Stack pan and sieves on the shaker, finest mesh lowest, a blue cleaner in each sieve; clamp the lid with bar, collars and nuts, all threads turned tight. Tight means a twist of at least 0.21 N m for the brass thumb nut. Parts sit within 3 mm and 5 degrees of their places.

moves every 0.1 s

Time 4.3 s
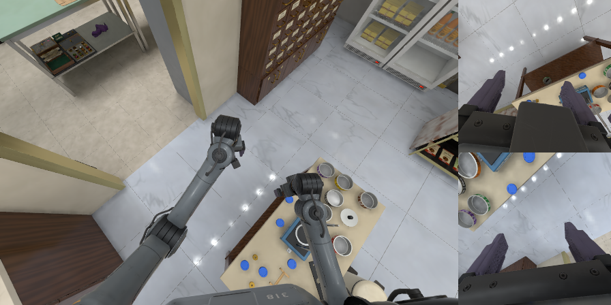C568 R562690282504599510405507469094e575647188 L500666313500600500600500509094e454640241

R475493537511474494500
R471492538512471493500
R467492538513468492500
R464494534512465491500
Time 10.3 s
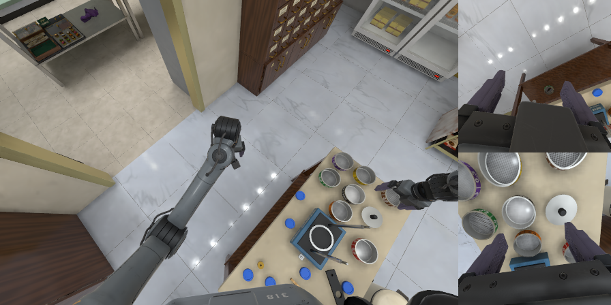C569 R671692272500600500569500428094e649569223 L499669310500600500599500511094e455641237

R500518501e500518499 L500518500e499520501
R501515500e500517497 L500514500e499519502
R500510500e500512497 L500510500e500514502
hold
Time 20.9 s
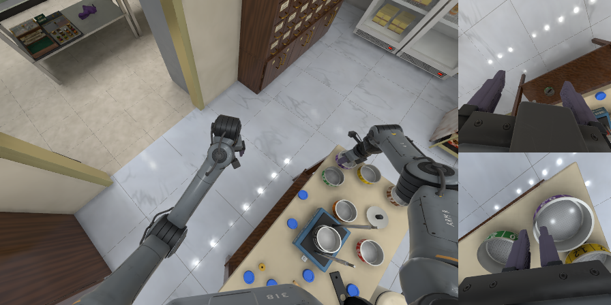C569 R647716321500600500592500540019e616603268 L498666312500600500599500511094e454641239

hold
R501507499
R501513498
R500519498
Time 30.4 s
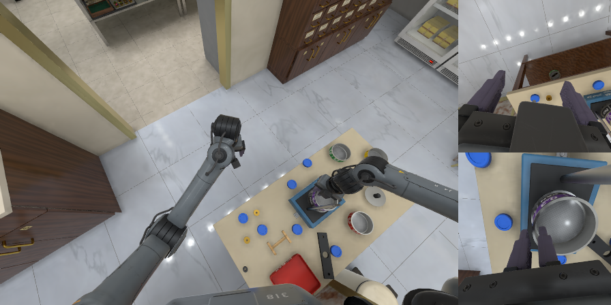C568 R603695286500600500576500435016e647583245 L502664318500600500599500511094e458638245

R488487511500493500540
R481493518500487500540
R476500522500482500540
R475511521499479500539e484518526
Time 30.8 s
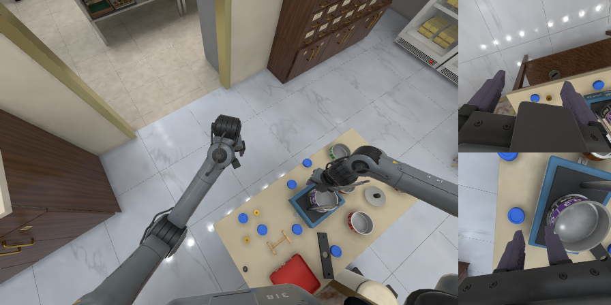C568 R595692293500600500587500450042e643587251 L502664318500600500599500511094e458638245

R477521518500477500500
R481533513500474500500
R485542508500472500500
R491542503500475500500
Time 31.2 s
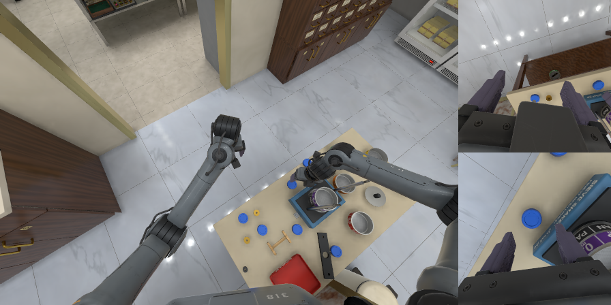C568 R586706300500600499599500487066e635596260 L502663318500600500599500511094e458638245

R496536500501481500500
R500525499501489500500
R501515499500496500500
R500507500
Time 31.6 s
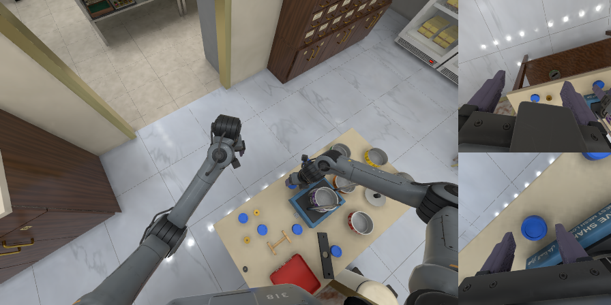C568 R585718299500600499600500507066e631602262 L502663318500600500599500511094e458638246

hold
hold
hold
R501504500
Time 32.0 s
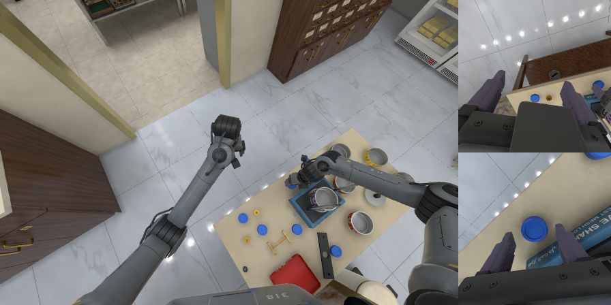C568 R585718299500600500600500506066e630602262 L502663318500600500599500511094e458638245

R500508500501500500500
R500512500
R500513500500500500470
R500510500
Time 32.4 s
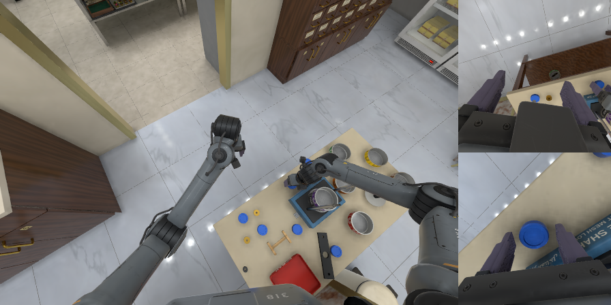C568 R585723299500600500600500506066e629605262 L502663318500600500599500511094e458638245

R499505499
hold
hold
R501500501
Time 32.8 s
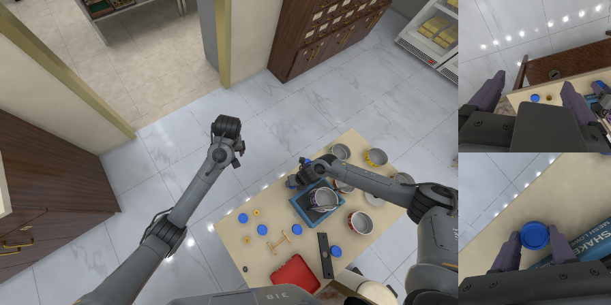C568 R585724299500600500600500507046e628606262 L502663318500600500599500511094e458638245

hold
hold
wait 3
R500494500
R500487500
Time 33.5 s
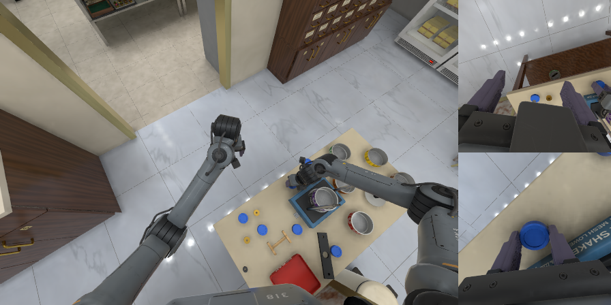C568 R585723299500600500600500506046e629605262 L502663318500600500599500511094e458638245

R503476500
R505465499
R510454495
R515448491
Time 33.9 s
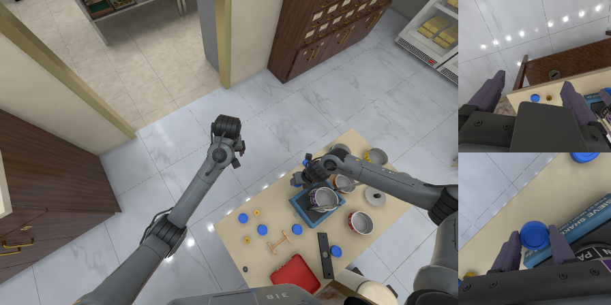C568 R588708299500600501600500507046e635597259 L502663318500600500599500511094e458638245

R520452486
R524460481
R528472476
R531484473
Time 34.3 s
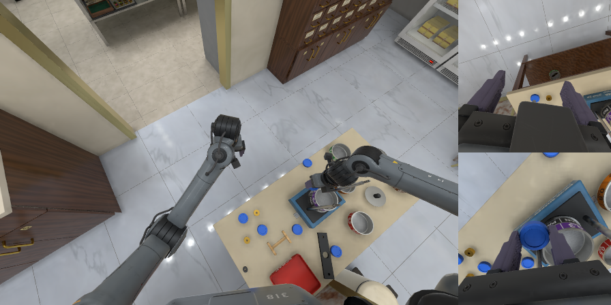C568 R598690291500600501600500506046e646583248 L502663318500600500599500511094e458638245

R532496471
R530505472
R521511480
R512515489
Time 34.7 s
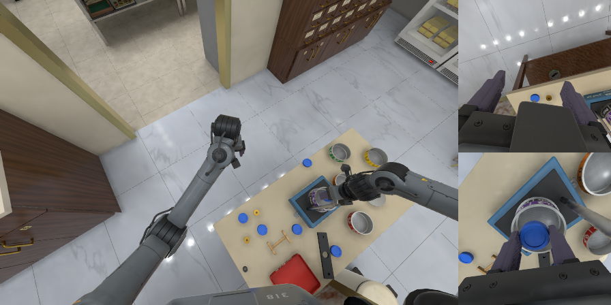C568 R611691279500600500600500506046e650574238 L502663318500600500599500511094e458638245

R505520496
R501523499
R499519500
R499514500
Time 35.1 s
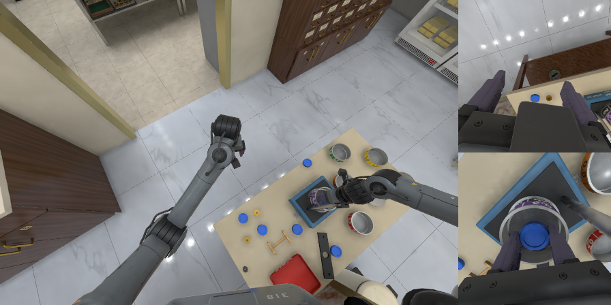C568 R612700278500600500600500506046e649578239 L502663318500600500599500511094e458638245

R500507500
R500502500
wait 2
R500500500500500500510
hold
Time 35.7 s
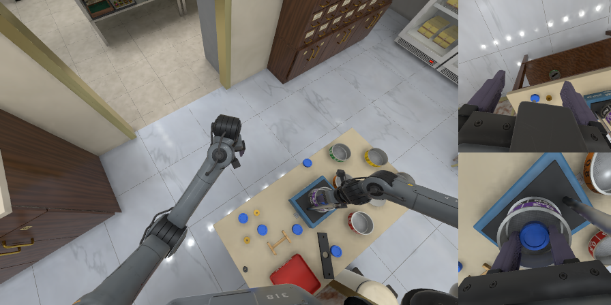C568 R612702278500600500600500507046e649579240 L502663318500600500599500511094e458638245

R500499500
hold
hold
hold
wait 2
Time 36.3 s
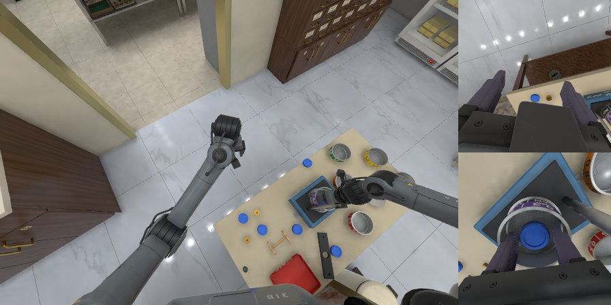C568 R612702278500600500600500507056e649579240 L502663318500600500599500511094e458638245

R500494500
R500487500
R501480500
R502476499499498500463
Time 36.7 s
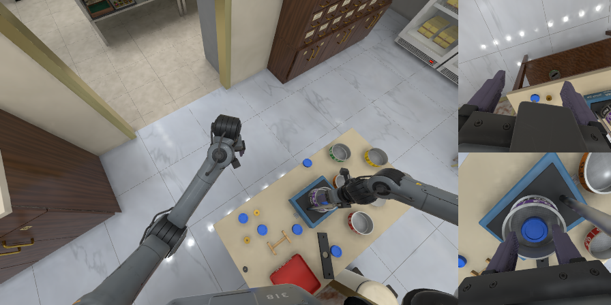C568 R612695278500600500600500507056e650576238 L502663318500600500599500511094e458638245

R507477494499494500500
R512480488500489500500
R514486480500485500500
R514493474500485500500
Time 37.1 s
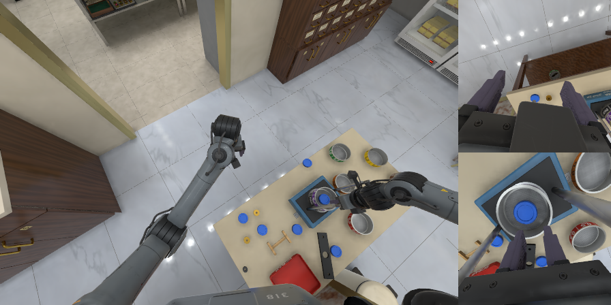C568 R617687271500600500597500525023e652567232 L502663318500600500599500511094e458638245

R512502470500488500500
R512508469500491500500
R517510473
R525510478e501491487
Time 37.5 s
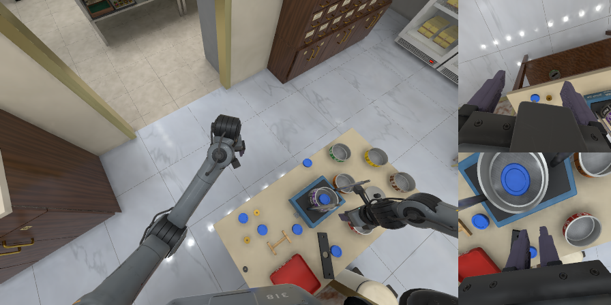C568 R624691259501600500594500535019e653560226 L502663318500600500599500511094e458638245

R538509485500503501500e500491490
R549509492500505501500e500492493
R558510496500505500500
R560513501500504500500
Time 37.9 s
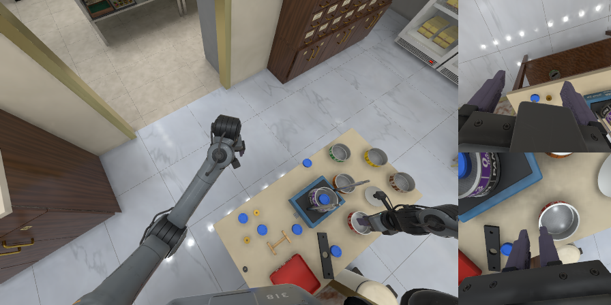C568 R647695255500600500596500529019e653558223 L502664318500600500599500511094e458638245

R558520502
R554526503500499499500
R542530504501497499500
R529530503500497500500
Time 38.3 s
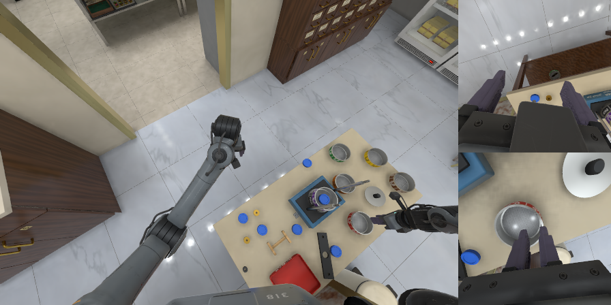C568 R668707257499600500595501531019e652567228 L502664318500600500599500511094e458638245

R515524502500498500500
R505516500
R501508499
R501503500500500499500
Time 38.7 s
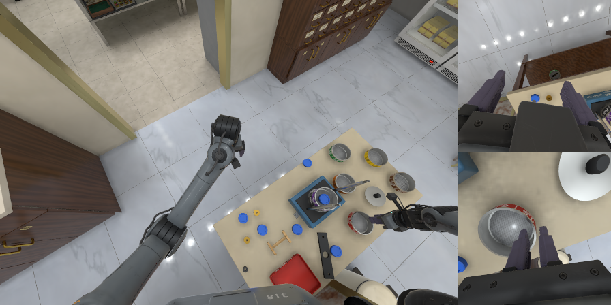C568 R671713257499600500595501532019e651574232 L502664318500600500599500511094e458638245

hold
hold
R499505500
R498512500
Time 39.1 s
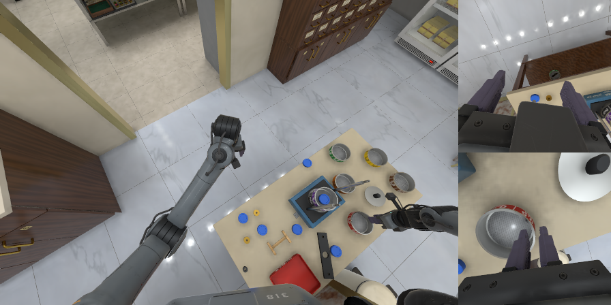C568 R671715257500600500595500532019e651575233 L502664318500600500599500511094e458638245

R498518499
R499519499501500500481
R500514500
R500508500
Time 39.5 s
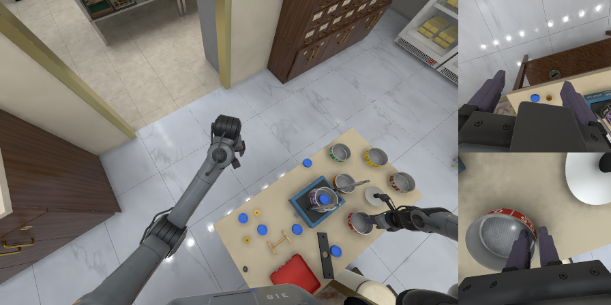C568 R671722257500600501595500532019e649582235 L502664318500600500599500511094e458638245

hold
hold
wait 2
R501500500
hold
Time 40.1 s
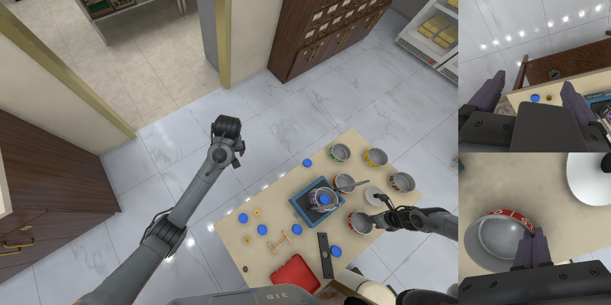C568 R670723257500600501595500532005e649583235 L502664318500600500599500511094e458638245

hold
hold
R500494500
R499487500
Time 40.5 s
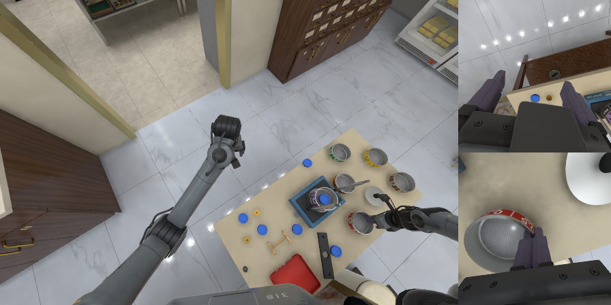C568 R670721257500600501595500532005e649582235 L502664318500600500599500511094e458638245

R494476499499504500500
R486467498499509500500
R477460497500516500500
R469456497500523501500
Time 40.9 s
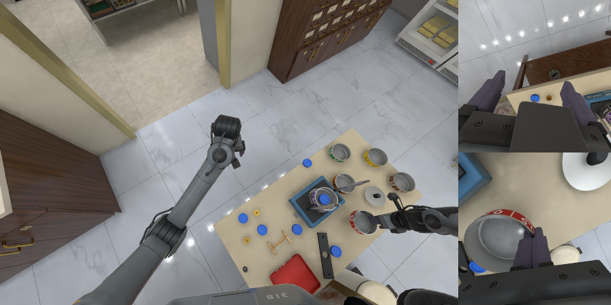C568 R663705256501600500599499514005e652568229 L502664318500600500599500511094e458638245

R464456497500527501500
R461460497500529501500e500470476
R457468500500531501500
R454476505500532501500
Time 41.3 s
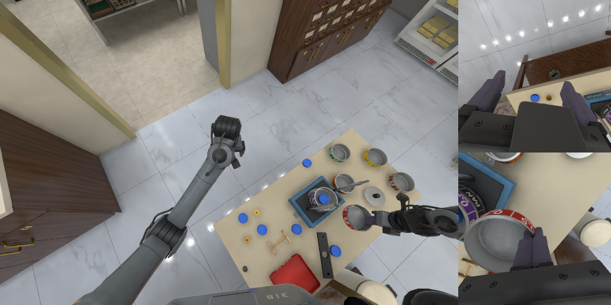C568 R645690255500600500595500468005e652555219 L502664318500600500599500511094e458638245

R453484511499533501500
R453492519499533500500
R457499523500530500500
R464504523500527501500
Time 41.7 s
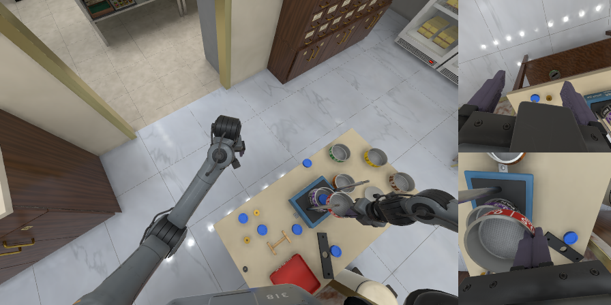C568 R625687264500600500570500428005e653559223 L502664318500600500599500511094e458638245

R474507518500520501500
R483509513500513500500
R492510507500507500500
R497509502
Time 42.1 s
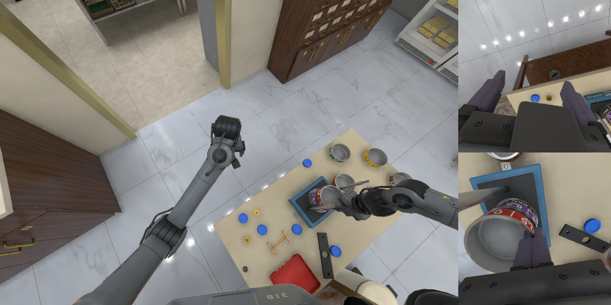C568 R618691268500600499556500417005e652566230 L502664318500600500599500511094e458638245

R500505500
R501501500501500500500
hold
hold
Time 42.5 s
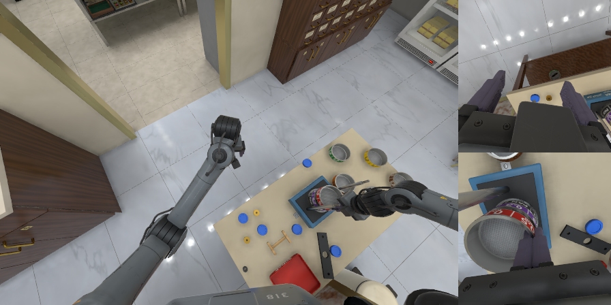C568 R618692268500600500556500417005e652567230 L502664318500600500599500511094e458638245

R500501499
R500503499
R500505499
R501506500
